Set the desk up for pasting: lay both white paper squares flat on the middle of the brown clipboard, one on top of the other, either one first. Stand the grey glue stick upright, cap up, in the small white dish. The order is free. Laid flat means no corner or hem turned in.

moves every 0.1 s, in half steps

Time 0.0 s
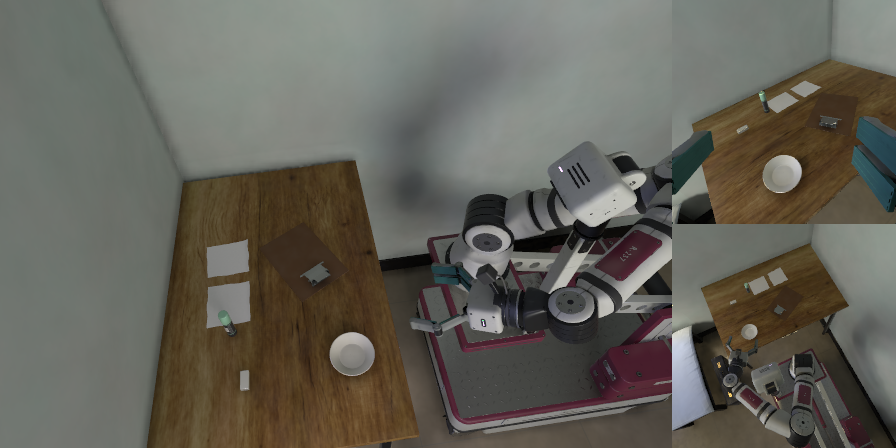C550 R528678354414535537545517588120e648642387

R502496502
R511494496496502503500
R528488485489506508500
R552482472482508515500
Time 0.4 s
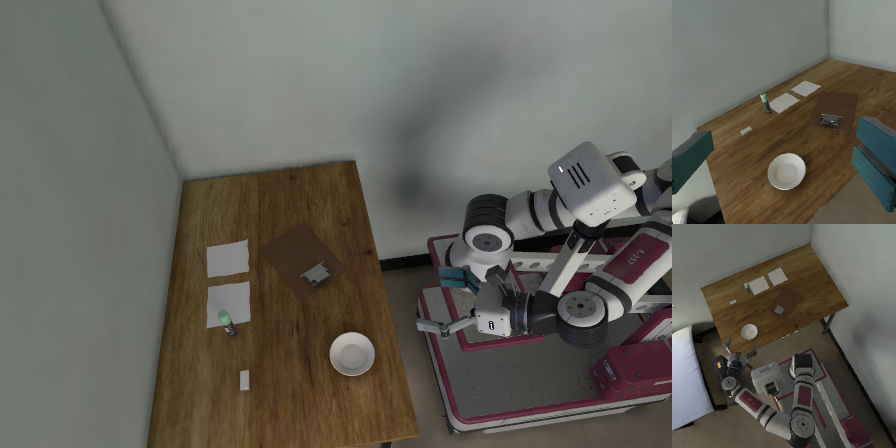C550 R533677351414534538546523585120e649644387

R578476462477512520493
R601474462473512519500
R614476469470508514496e548554530
R623478482471504509500
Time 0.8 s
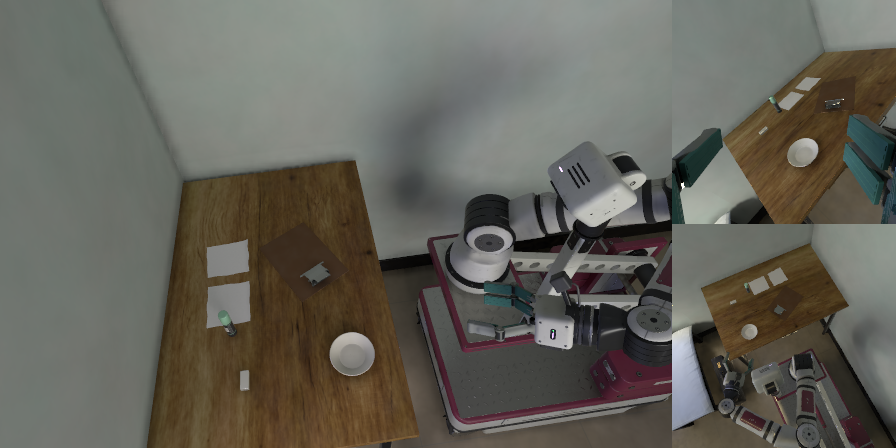C550 R552673343412530538548543576109e659655390

R629482493473502507496
R631484503474500503500
R630486511475498498495
R628488522477496496500e523524573
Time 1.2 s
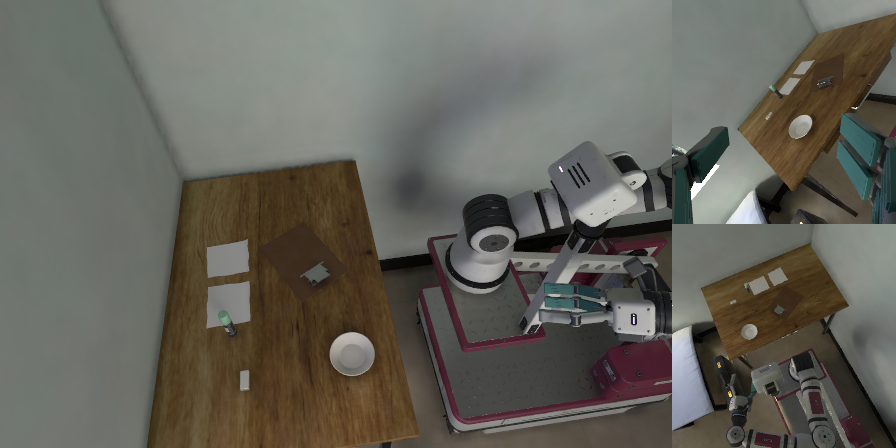C550 R583670343411535529546560566099e667662405

R625488530477494494495e518524576
R625488540476494490500e513520581
R621486549476492488494e507516584
R614486559476492488500e500512589
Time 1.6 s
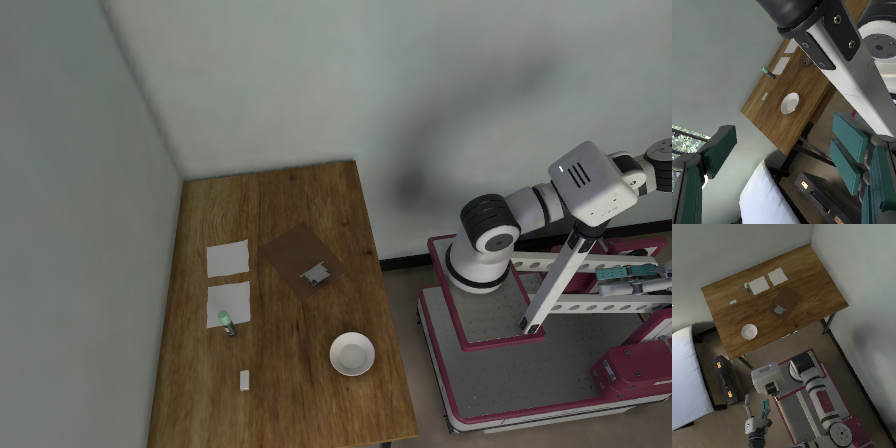C550 R610667352412545516546568557088e670667423

R608486570475492486492e482490601
R594482585473492485500e473486611
R575478600469492483493e462486619
R543476612469496483500e450486627
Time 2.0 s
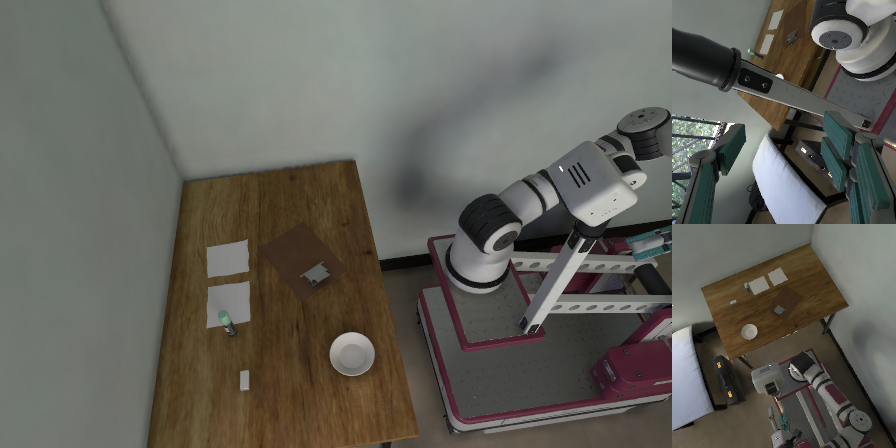C550 R628664368416555501549574546072e665666447

R501474618471500483500e444498620
R461474609475504486500e448512605
R426476597480508489500
R403480580486510492500
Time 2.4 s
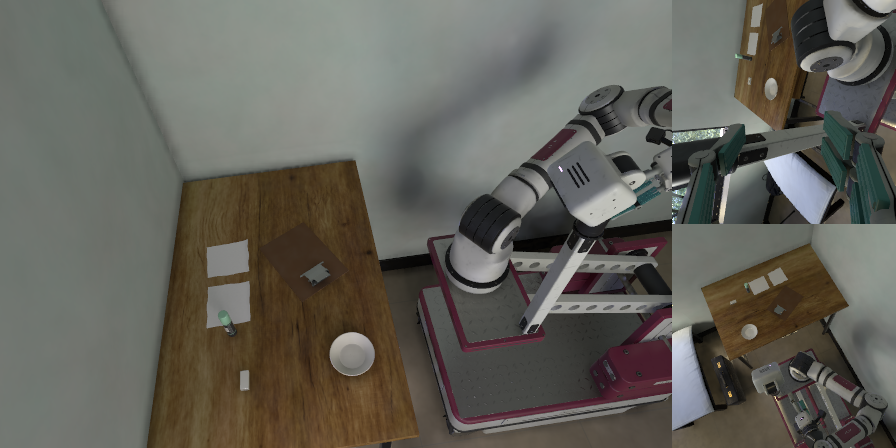C550 R618659394423563490558576528072e654667471

R392484564491510496500
R381486552496510499500
R375488541500510500500e463488531
R371492529502510502500
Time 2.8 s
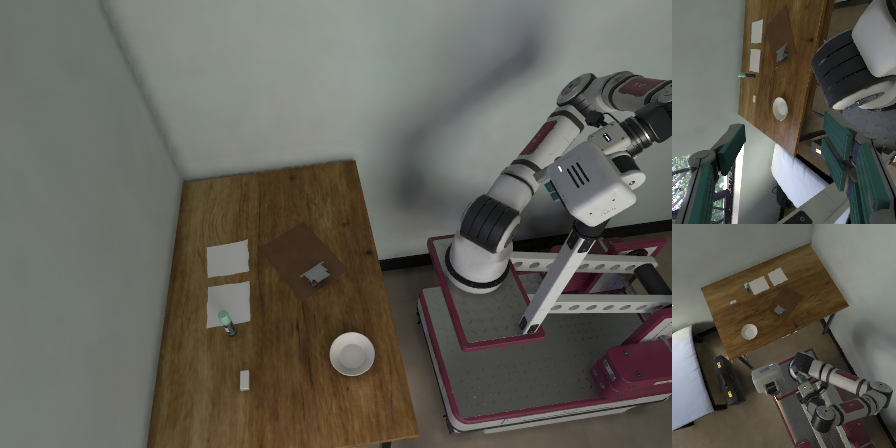C550 R593657404424564493562575522072e644665482

R372496521505508503500
R370500513509506503500
R371502507511504504500
R370506499513504504500
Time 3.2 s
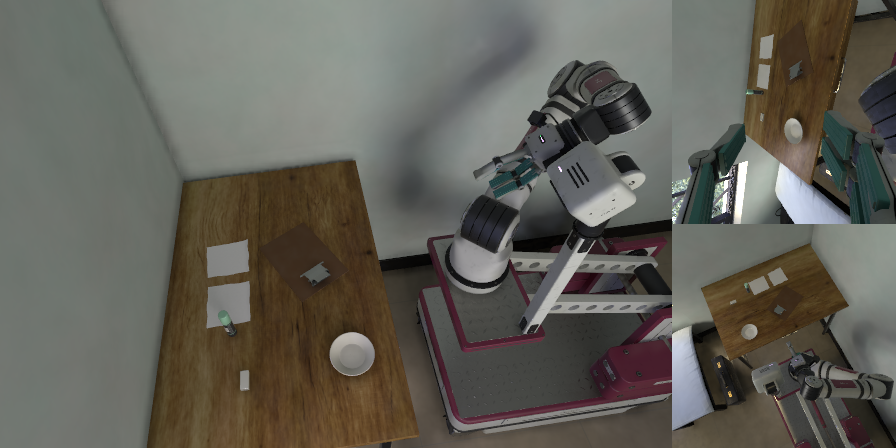C550 R564657407423564500562575524072e636657483

R371510493517502503500
R374514486519498505500
R376518480521496504500
R377524473525494504500
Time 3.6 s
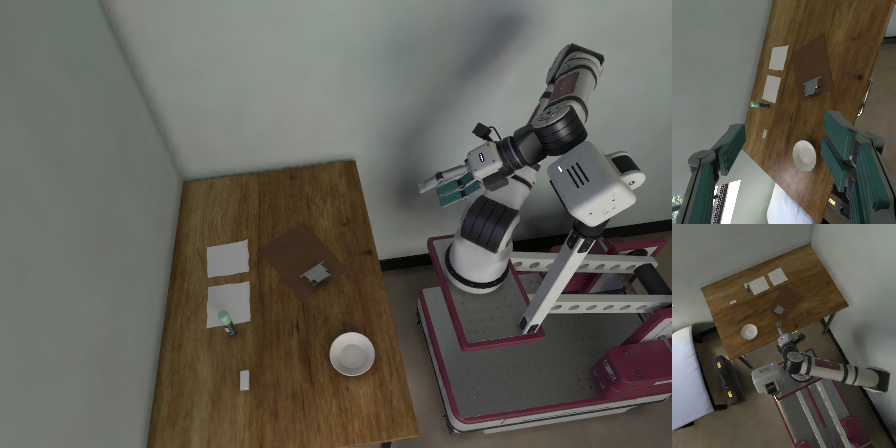C550 R537661404423563509561571535072e627641476

R376530467527492505500
R381534462529488505500
R385540458533484502500
R394546452535482502500
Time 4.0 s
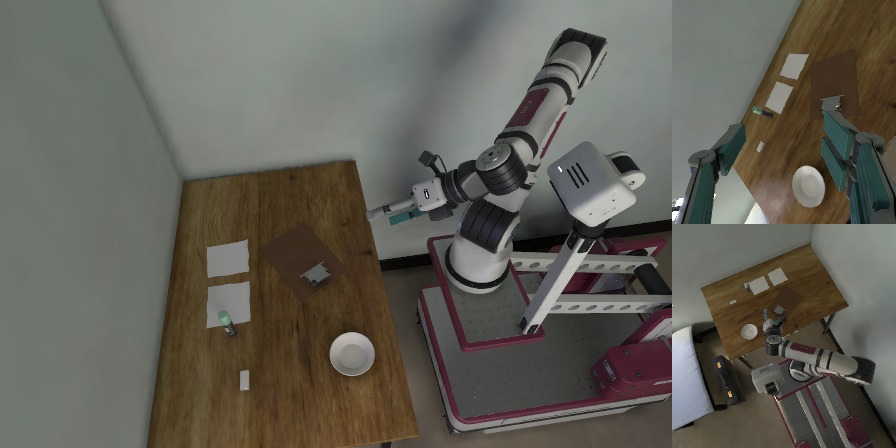C550 R511669396421559516557561555072e614622458

R399552447537478502500
R400560443540474499500
R406564442540472497500
R410572441540470497500
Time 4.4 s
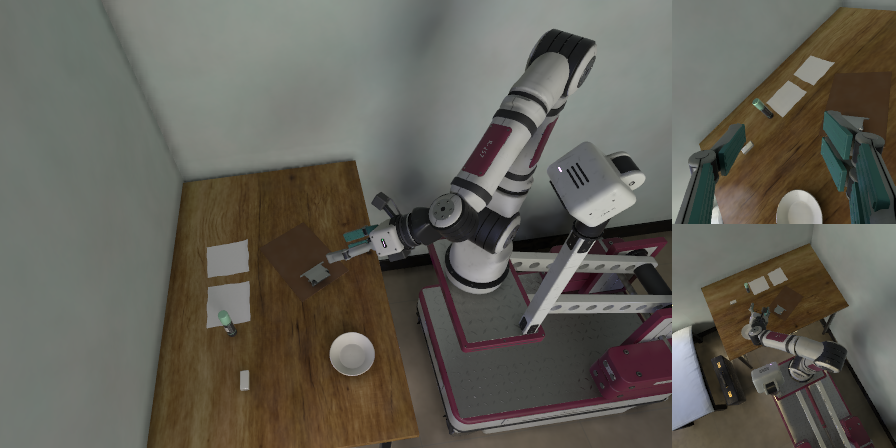C550 R489682383419556518546540580072e595610434

R416578440542468495500
R419582443539468493500
R421586447537468493500
R419588458533470492500
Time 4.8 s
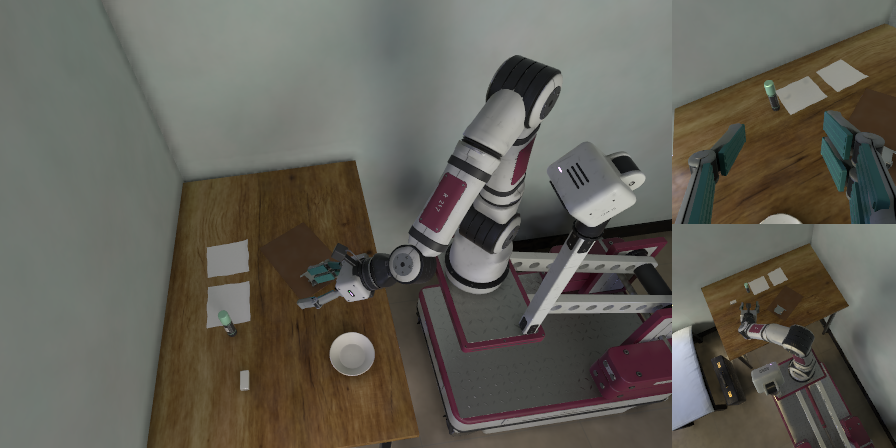C550 R471701371419556516527512596072e572608411

R413590469527474491500
R408582484519480494500
R400580498513484496500
R402568509508492497500e411544447
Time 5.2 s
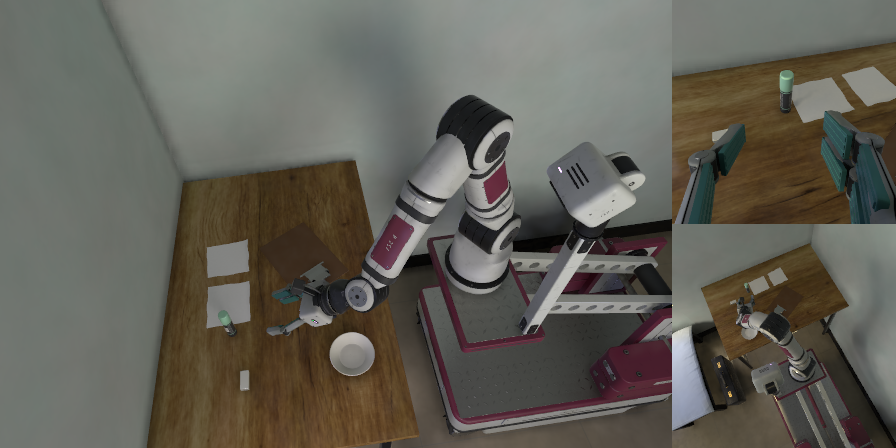C550 R453717368419557513516499599072e549615395

R406554519500498498500
R424538520496502501500
R448524517
R472512511
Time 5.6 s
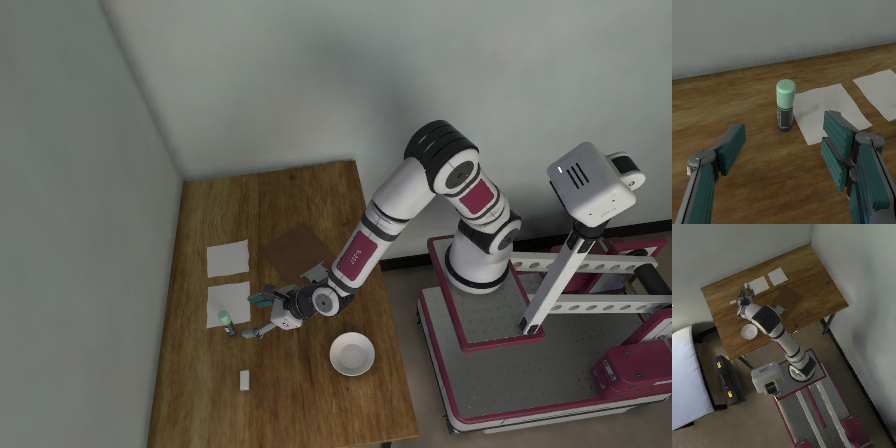C550 R436726372420558513516500599072e536623389

R489504508
hold
R502498502
hold
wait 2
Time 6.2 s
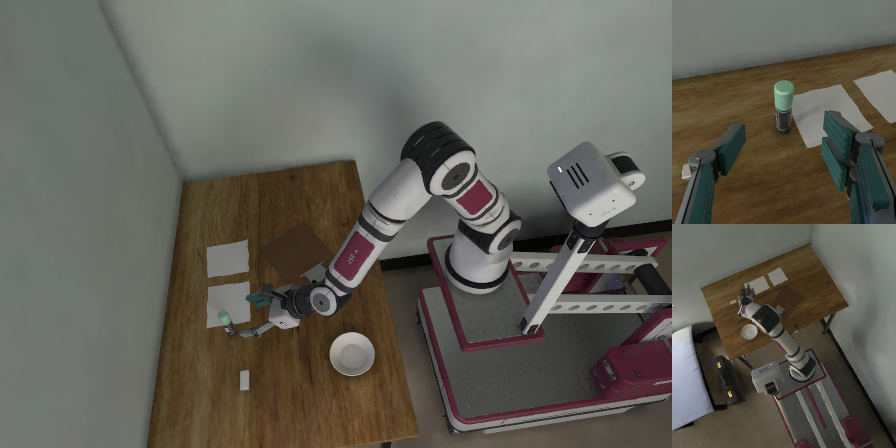C550 R435727373419558513516500599072e534624389

R502492502
hold
hold
R500498500498500500503
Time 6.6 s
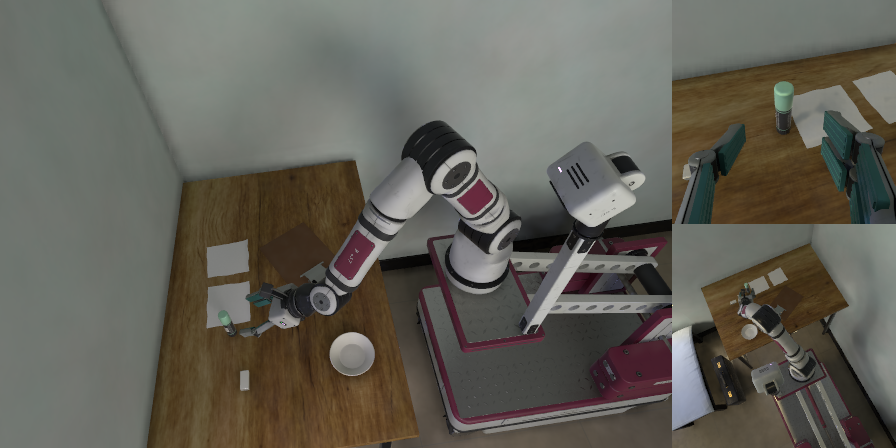C550 R435727373419558513516500599072e535623389

R488508502
R472518505500500500503
R455530508
R443536510500500500496
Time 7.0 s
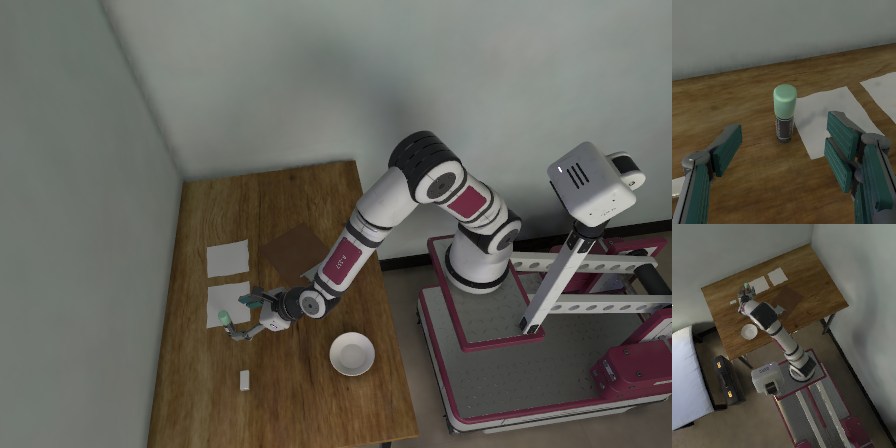C550 R427733374420558513516500599078e529627388

R439540511
R447536510500500502495
R457530508
R470518505
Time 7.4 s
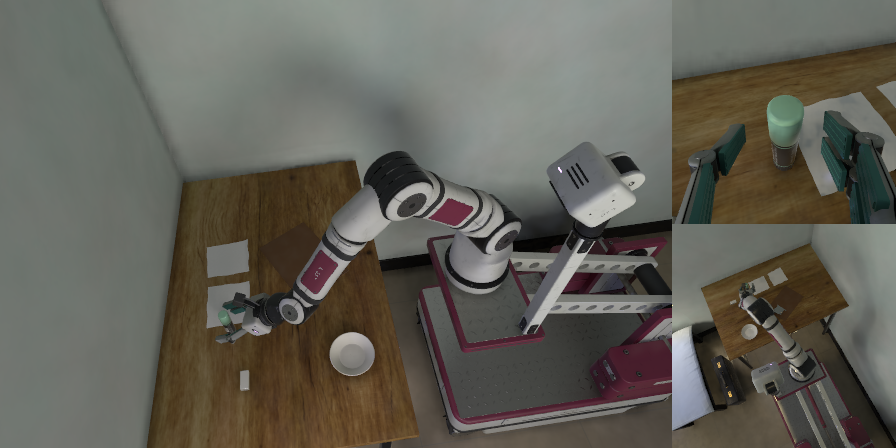C550 R416741376419558514516500599072e518636386

R484506503
hold
hold
hold
R502496502500500500460
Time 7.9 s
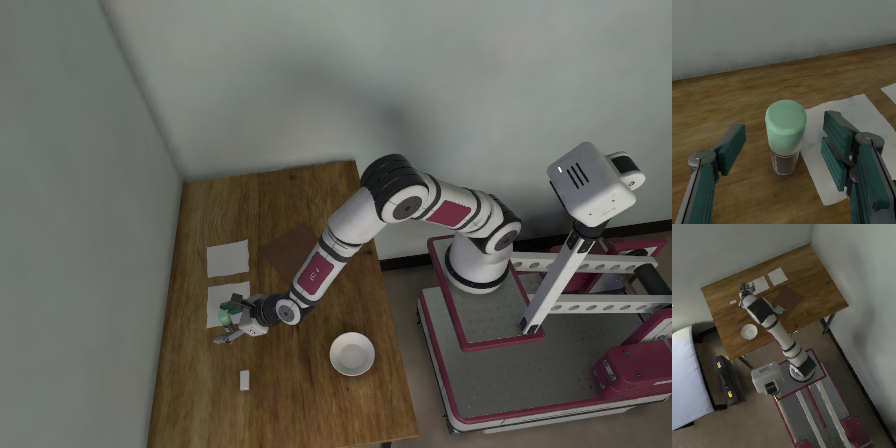C550 R414742376419558513516500599072e517638386

R502496502500500500460
R502496500500500500460
R500496500500500500467
hold
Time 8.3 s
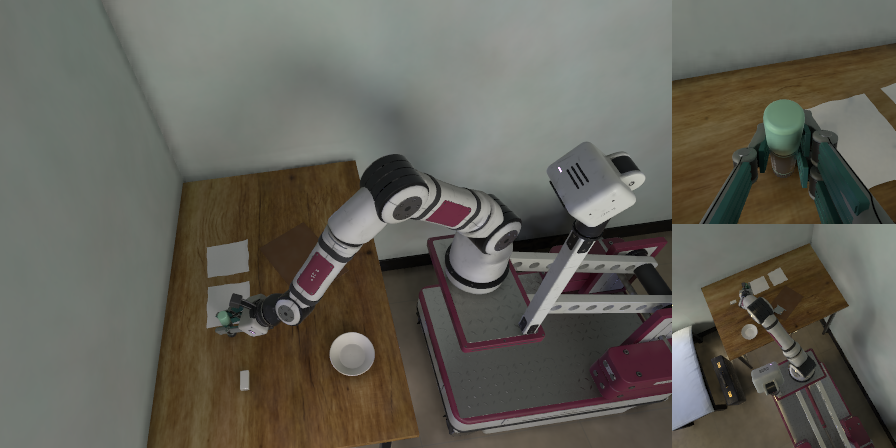C550 R414742376419558513516500599022e517638386

hold
R502496502
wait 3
R502474502
R504450501
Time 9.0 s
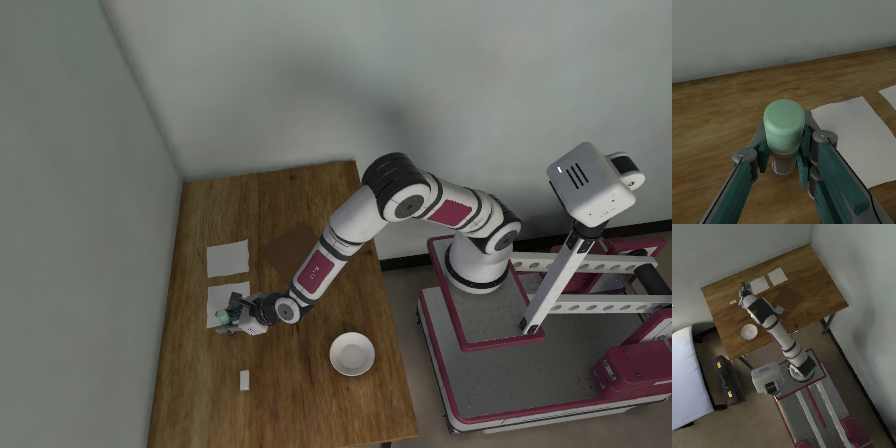C550 R415739376419558513516500599022e517637386

R514430498498504500500
R529426493498506500500
R567448486500506500500
R602480480502506500500
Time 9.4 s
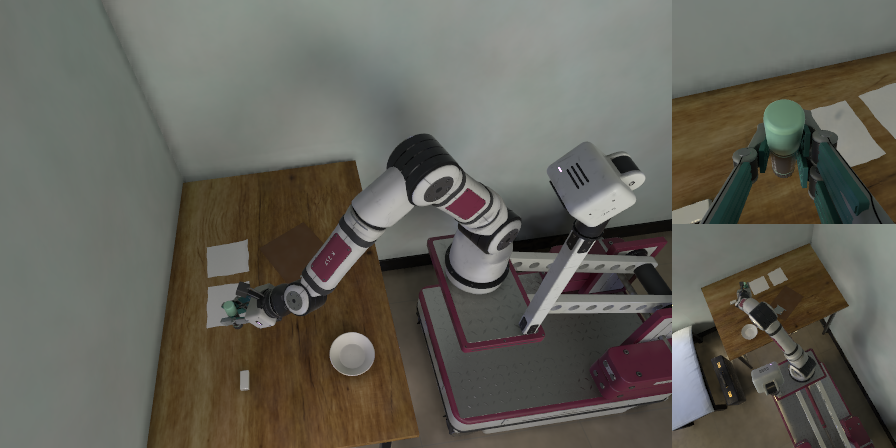C550 R425727373420558516519500598022e528628387

R617494475502506500500
R621496474500508500500
R623498474500508500500
R621498474500506500500
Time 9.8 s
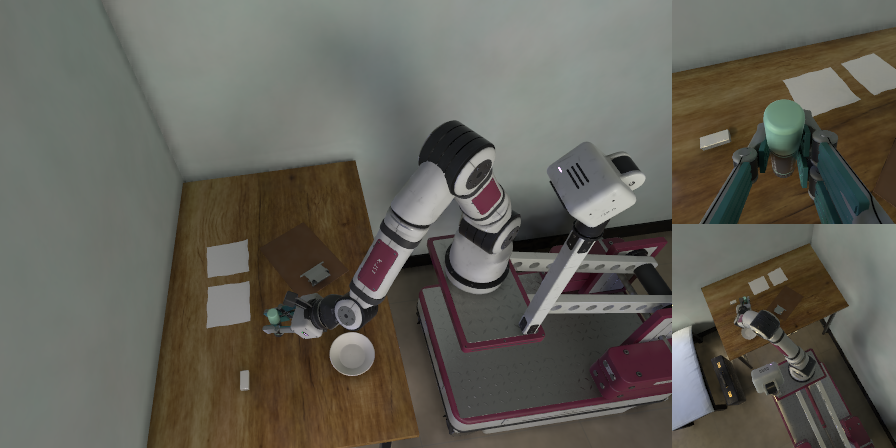C550 R451727367420557520524500597022e541621386

R621496472500506498500
R623496472500508498500
R619498474500508500500
R617498475500506500500
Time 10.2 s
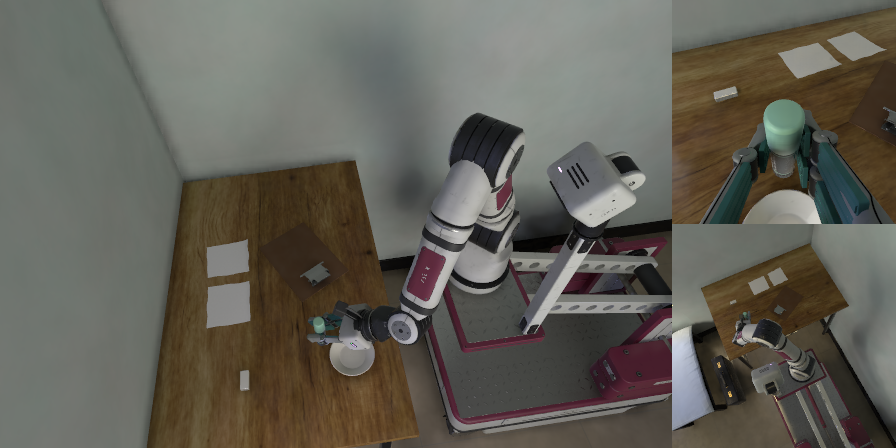C550 R474726361422558523528501596022e553617386

R602510478502506500500
R580522484502506500500
R547534492500506500500
R518536497
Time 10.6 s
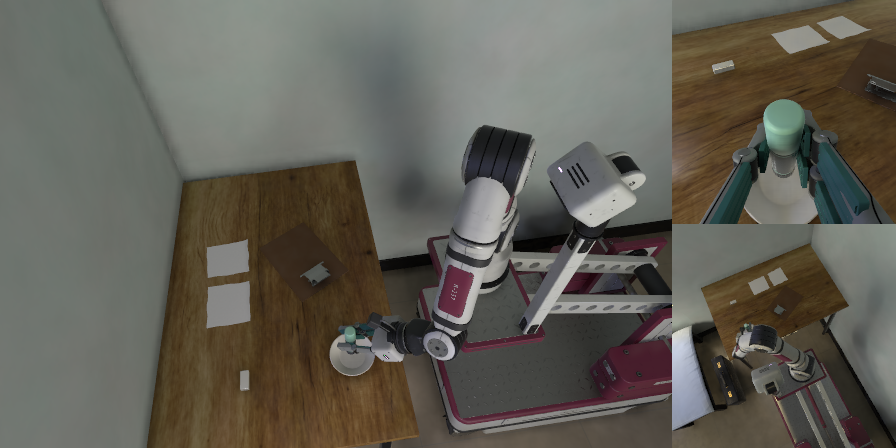C550 R491732357423558526532500595022e556618380

R502522500
R502506500
hold
hold
R500508502e499506486
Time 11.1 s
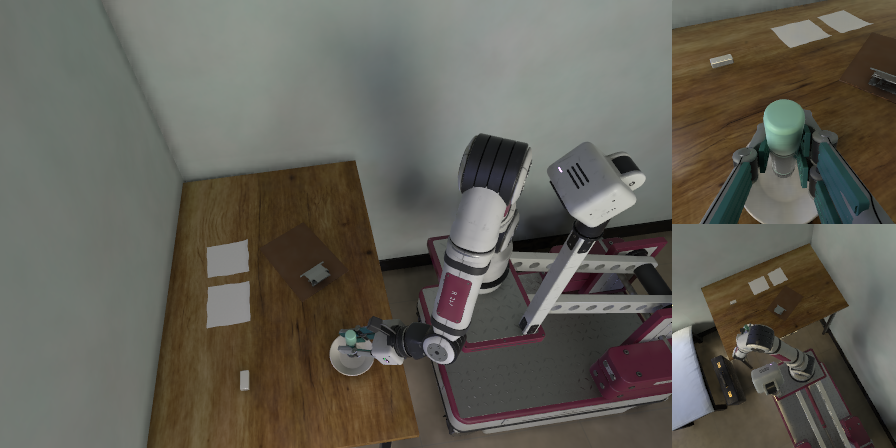C550 R491734357423558526532500595022e555620377

R500520502
R502522502
R502516502500500500540
R502506502500500500540
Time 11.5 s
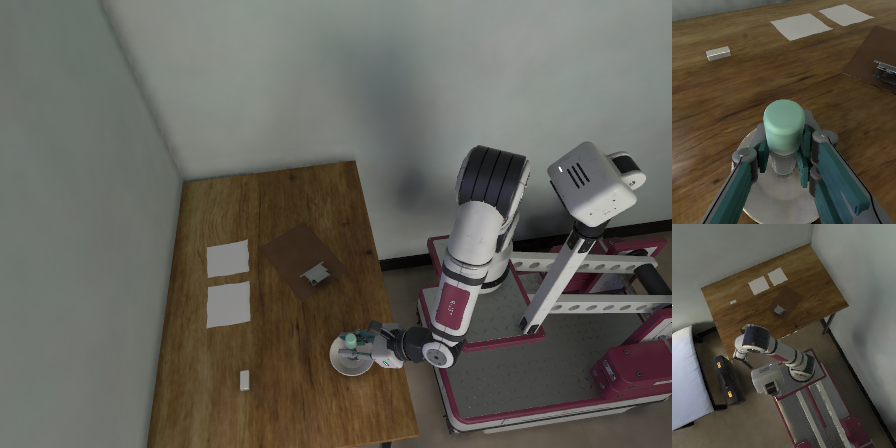C550 R491739357423558526532500595027e553623373

R500498500500500500540
R500496500500500500525
hold
R502496502
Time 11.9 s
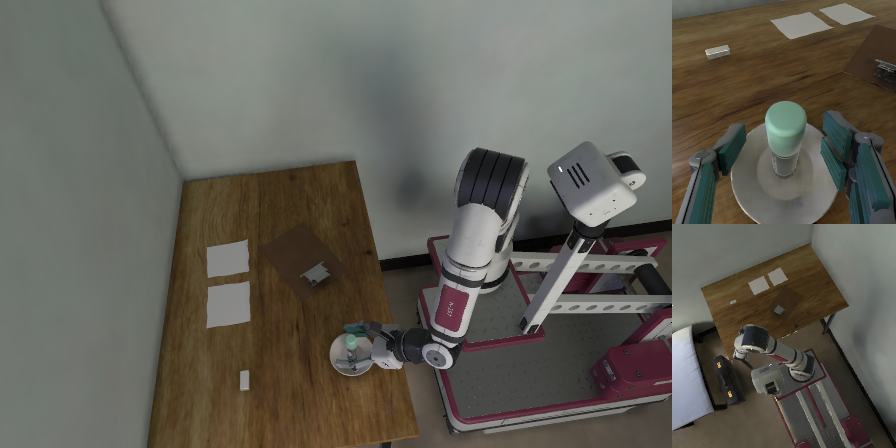C550 R491740357423558527533500595072e553623372

hold
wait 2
R504476501
R506452501
R508428501496504499500
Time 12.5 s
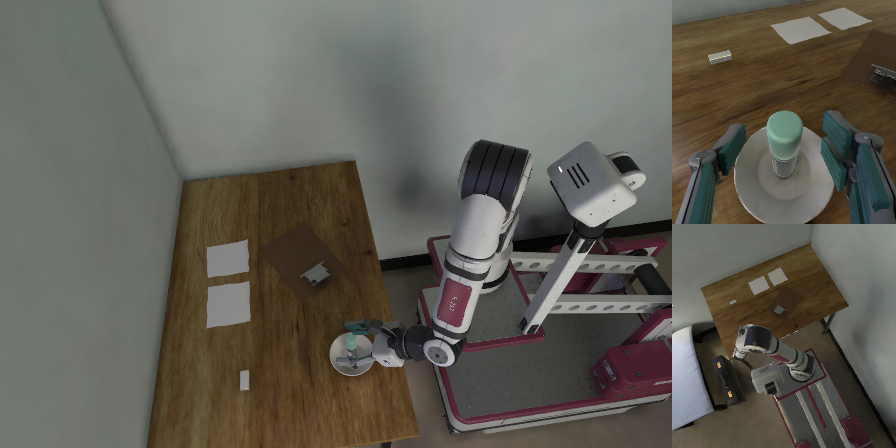C550 R492737357423558527533500595072e555620376

R505416503491512496500
R485416519484522491500
R461432542478530490495
R436462564472532491500
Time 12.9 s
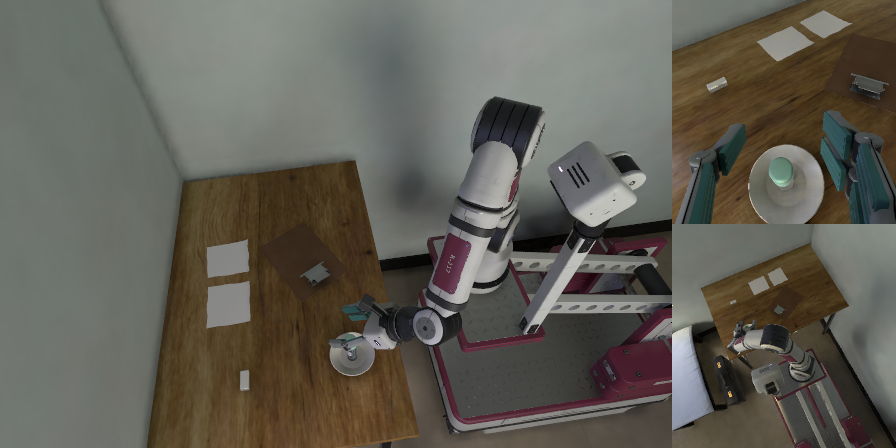C550 R490720360429564530544507590072e561613393

R418490578470530491495
R410504585470528493500
R413506583471526497497
R411508583471524499500
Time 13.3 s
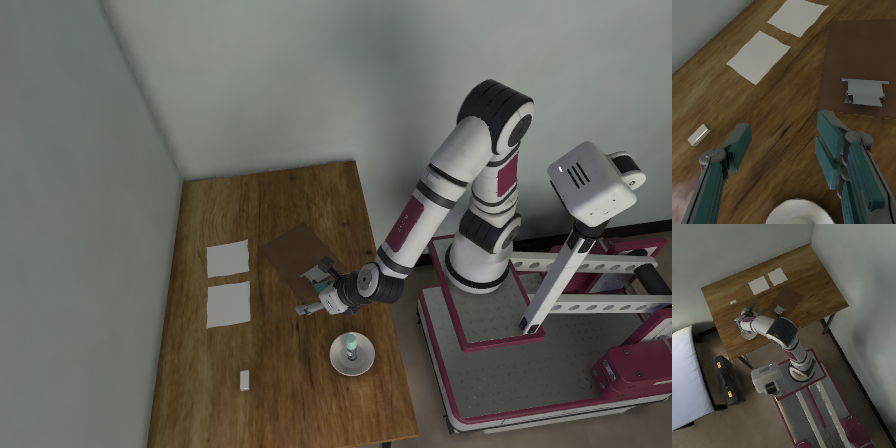C550 R469718379441575528565524572061e557612400

R413508581469520499497
R409508583468518504500
R411506583469516506496
R413506581471514507500
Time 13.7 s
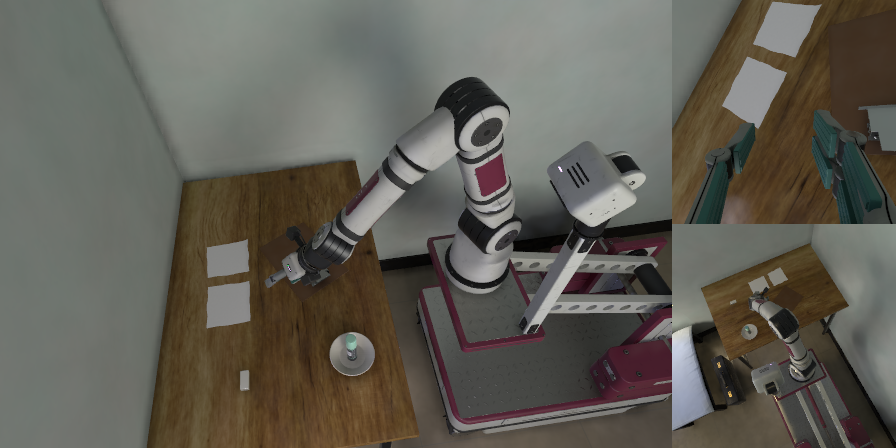C550 R450721397443580519574540555053e548614404

R411506581469514510497
R407508584468512514500
R409506583468510516497
R414506576471508517500
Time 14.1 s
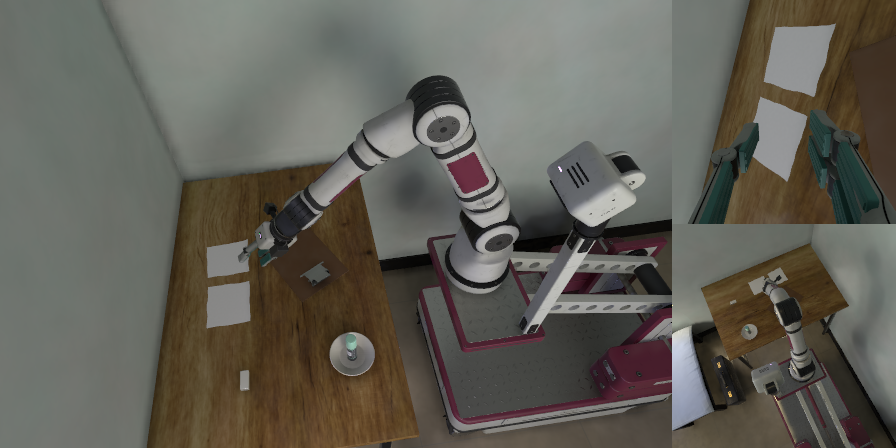C550 R430723415437578506574557536047e535618415

R417508572471506517497
R420518563473504519500e440542586
R423528559473504521500e438550574
R434546540474502523500
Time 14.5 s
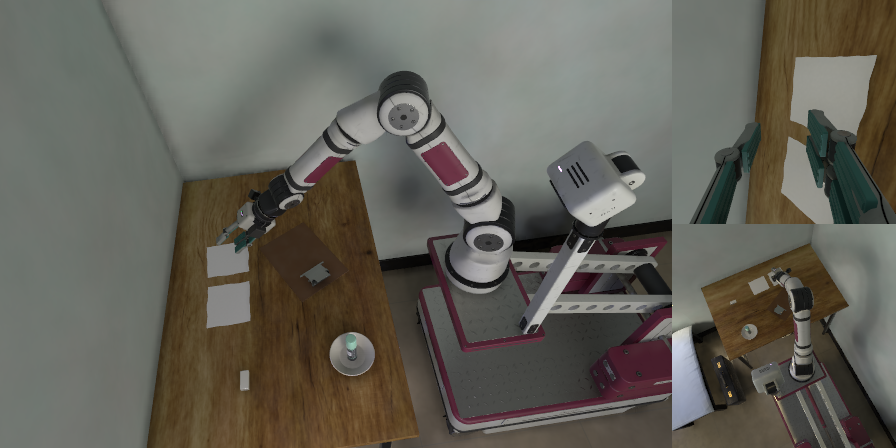C550 R412727430427568494566573520044e523627433

R446562526476502523500
R461562511482502515500
R478548500491500508500
R491528496
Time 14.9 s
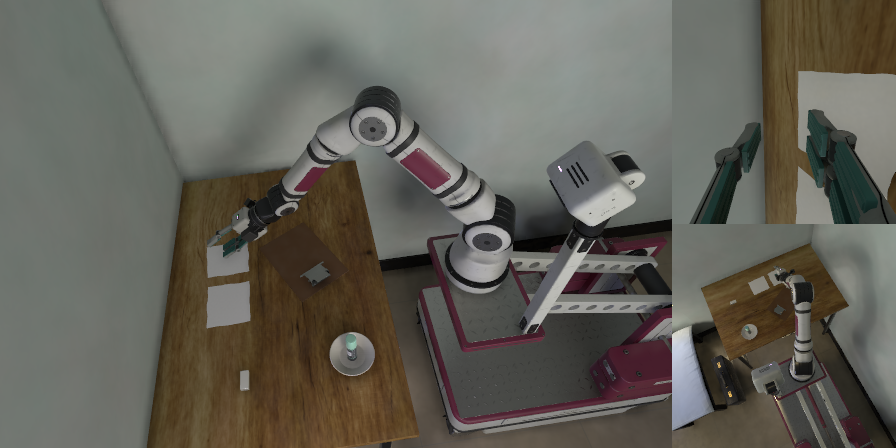C550 R403739435419558487557582509044e511638438

R499510494
hold
hold
hold
hold
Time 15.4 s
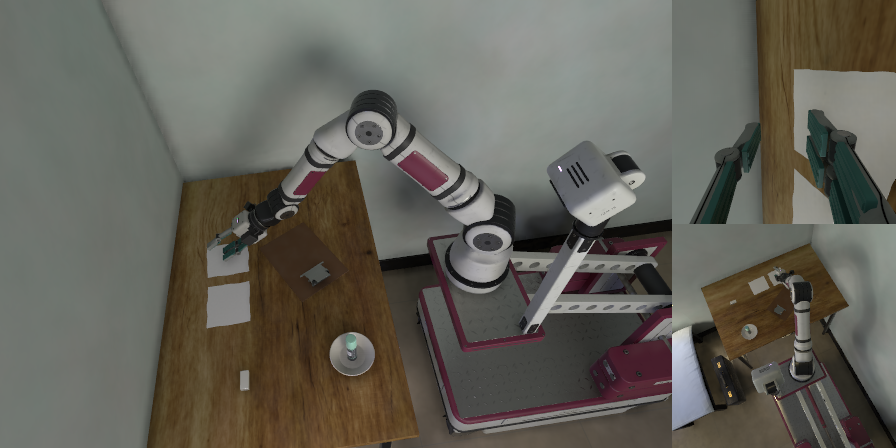C550 R402741434419558487557582509044e510639437

hold
hold
R502496498
hold
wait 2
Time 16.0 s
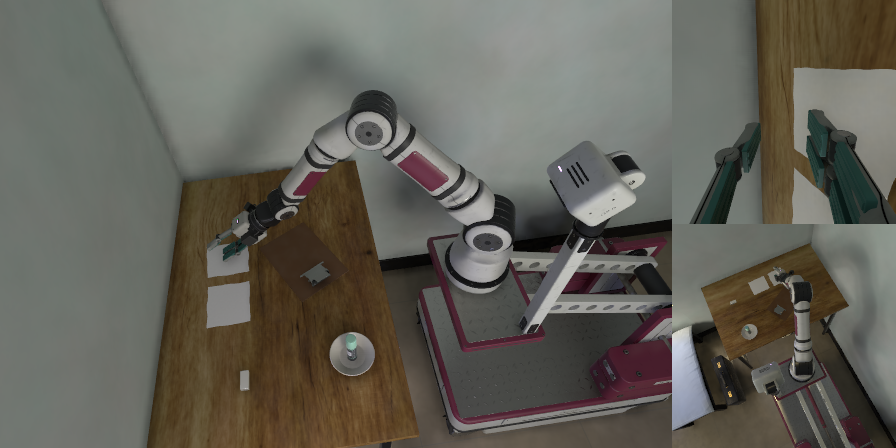C550 R402741434419558487557582509044e510639437

R502500502
R502504502
R502508502
R502508502
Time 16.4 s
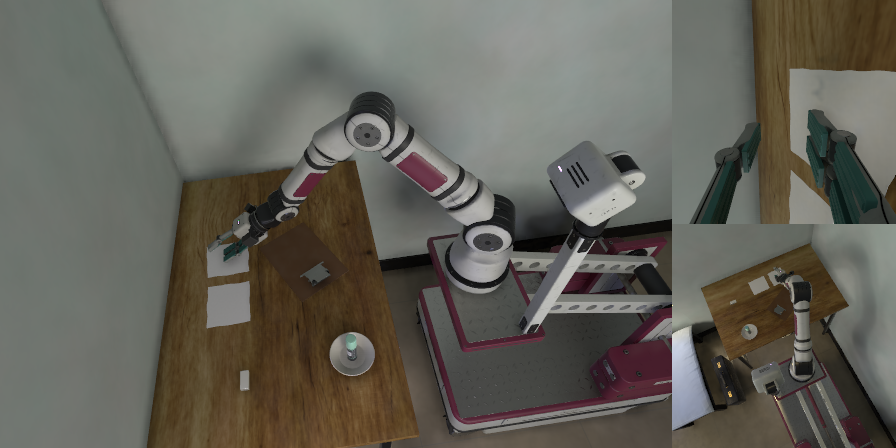C550 R402743434419558487557582509044e509640437

R502508502
R502506502
R502506500
R500506500
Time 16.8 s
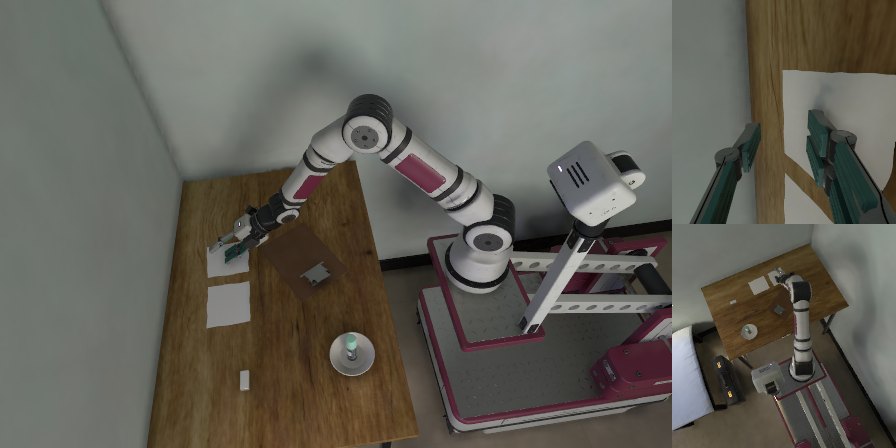C550 R402745435419558487557582509044e508641437

R500508500
R502496500
hold
hold
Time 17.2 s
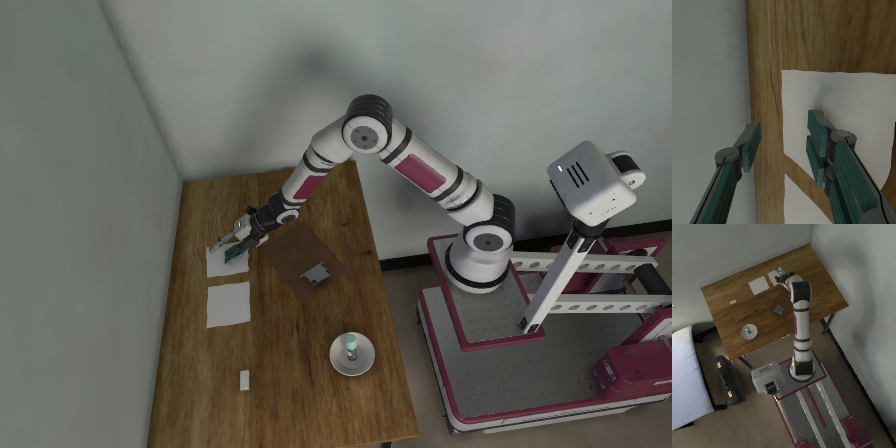C550 R402745435419558487557582509044e508641437

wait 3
R502500500
R500504502
R496504511
R492504524
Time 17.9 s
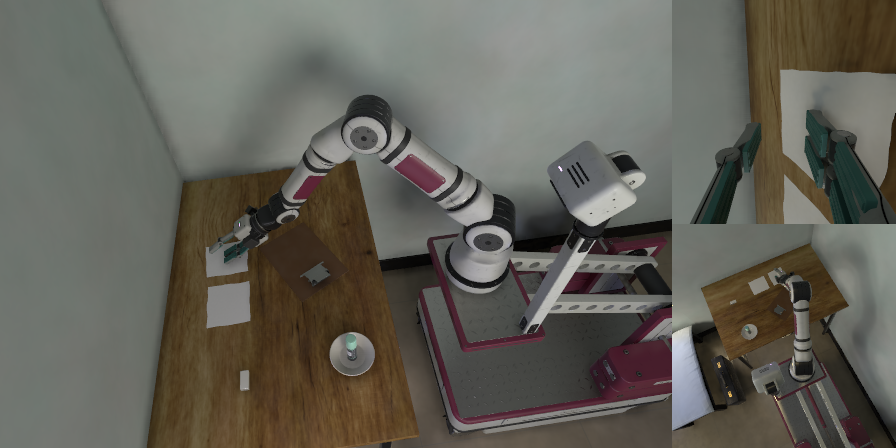C550 R402745435419558487557582509043e507642438

R488502547
R490500567
R501500587
R520500598
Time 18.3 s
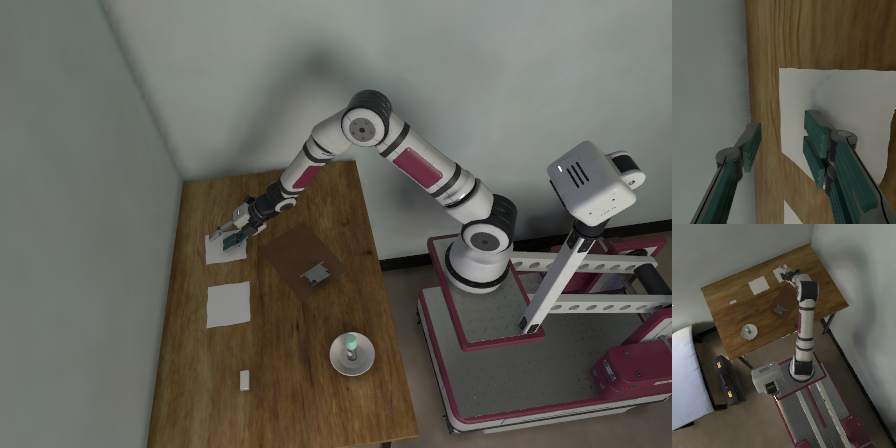C550 R400746448419558487557582509043e508645449

R542500600
R559500593
R574498582
R584498574
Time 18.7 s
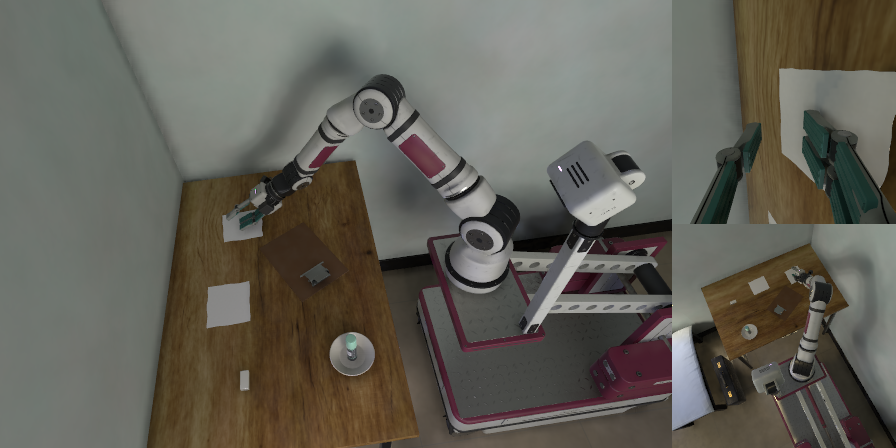C550 R412746468419557487557582509043e517643461

R591498563500502500500
R595500556
R601500551
R604500548e554478529
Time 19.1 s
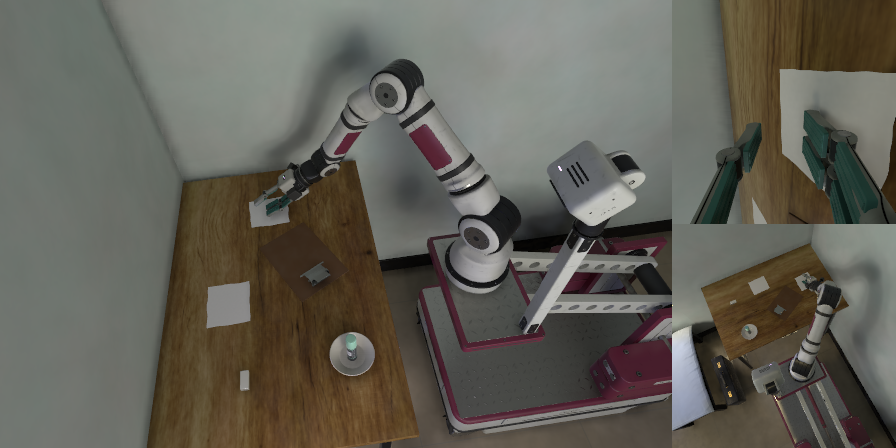C550 R432746480419557488556582509043e527638466

R605498540
R606500536498500500500
R607498532
R607500528500502498500
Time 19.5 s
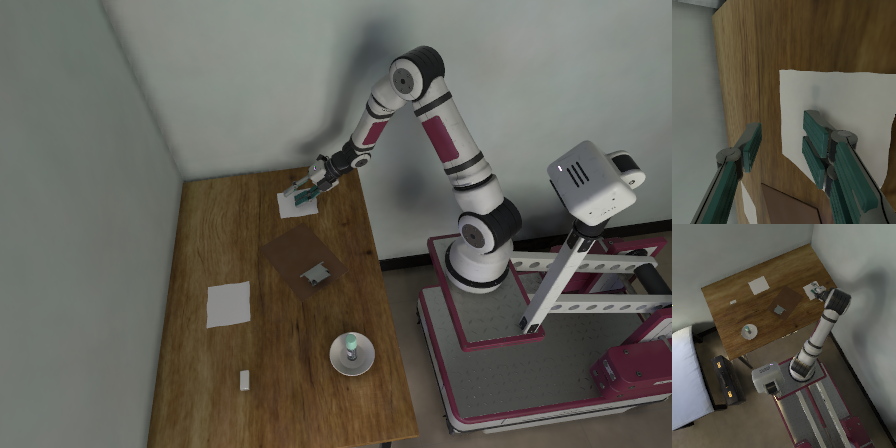C550 R454746488418557488556582508043e538634471

R610498523
R611498519
R612498514
R609500509500502500500
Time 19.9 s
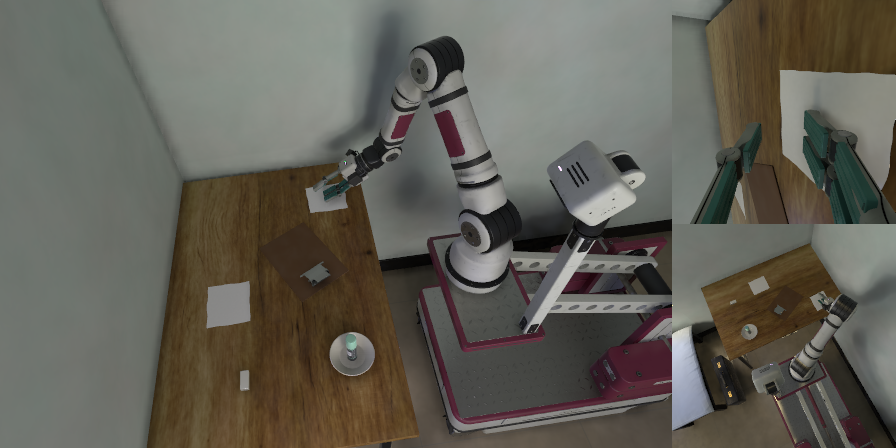C550 R478746492419557489557582508043e548629472

R598498501
R585498497
R562498495
R542498495
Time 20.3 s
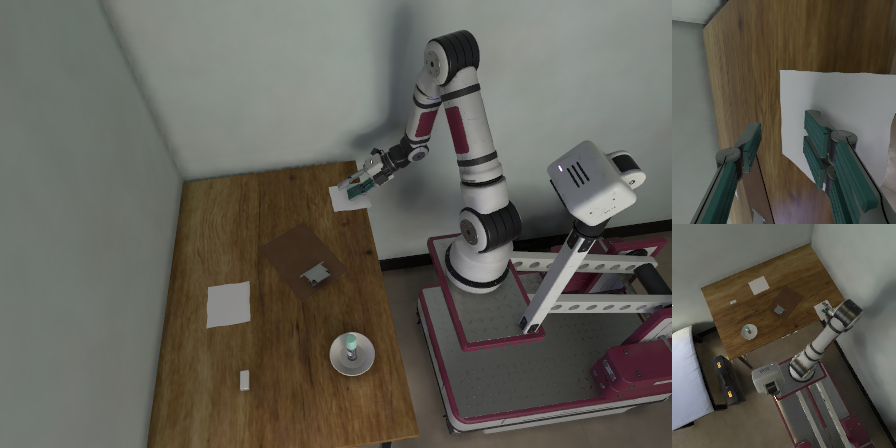C550 R494746492418557490556582507043e556627473

R524500496
hold
hold
hold
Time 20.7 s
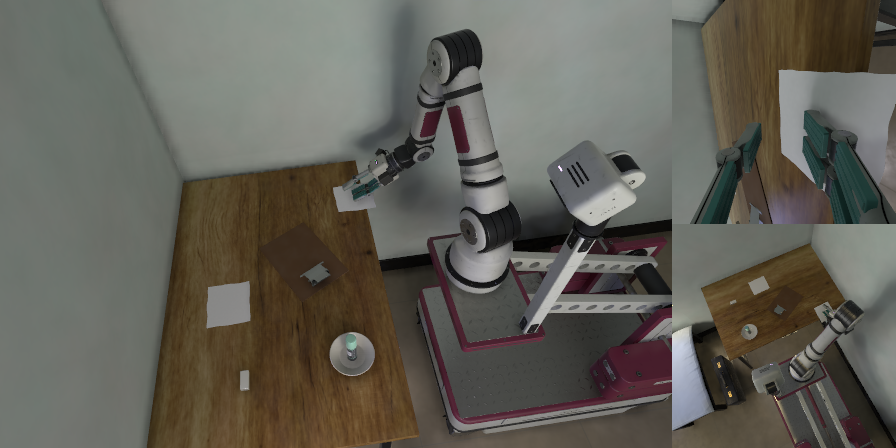C550 R498746491419557490557582507043e557627473

R502482500
R506466499
R531472503
R558488506
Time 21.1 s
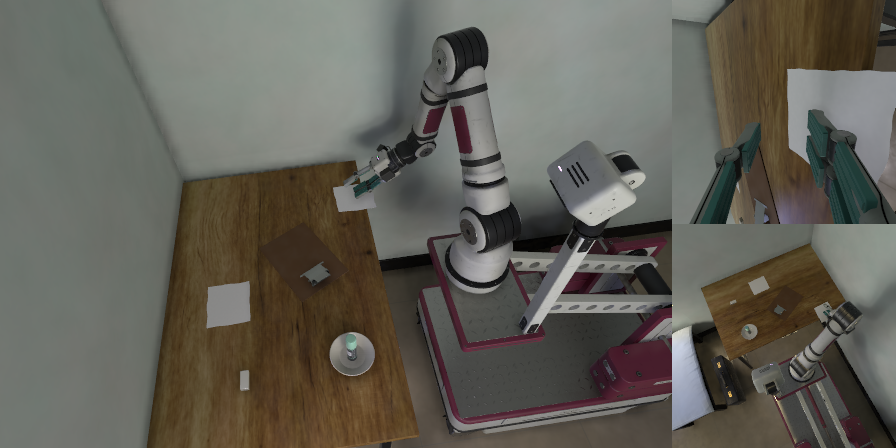C550 R500742492419558490557582507044e559624469

R572494507
R574498507e539500513
R560514507
R541532505
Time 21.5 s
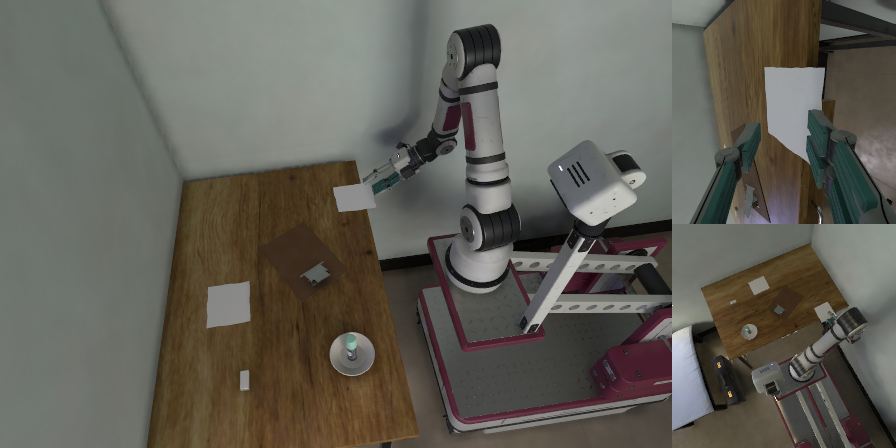C550 R515743493419557490557582508044e567624472

R514542501
R496542499
R481526497
R477506496500502500460
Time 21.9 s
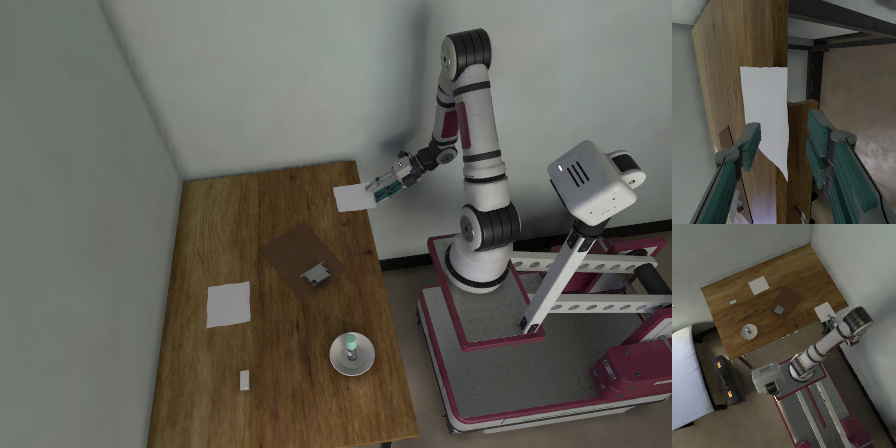C550 R515752493419557489557582507044e565631481

R485488497500502500460
R496480499500500500460
R502482500500500500475
R502492500500500500500
